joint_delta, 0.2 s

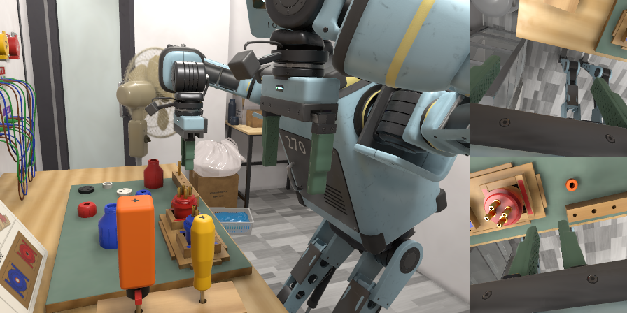R joints 133 28 -99 118 -77 82 -93, 398 -80 151, 0 0 -100, 0 -100 0, 24. L joints 136 72 -83 124 -67 109 -123, 360 333 256, -1 0 -100, 0 -100 0, 110. Torso joints 421. Base. Camera 593 705 383, -37 -90 -25, -93 37 5

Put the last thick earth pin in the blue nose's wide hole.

R514609480568493506458500 L502499501499502502501500 T499 B500500500
